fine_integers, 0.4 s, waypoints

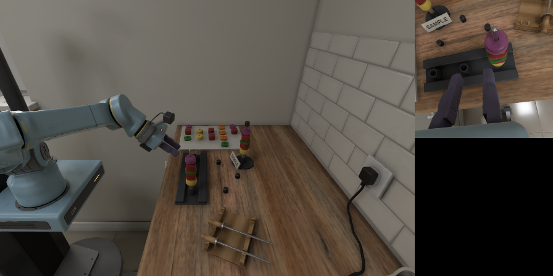R 571 -43 155, 75 1 -67, 1 -100 0, 28. Camera 669 -560 503, 0 87 -50, 100 0 1
57083,-4335,15484,-28624,-152,-12800,2808

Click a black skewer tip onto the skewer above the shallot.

60493,3409,11162,-28575,-362,-12779,2809
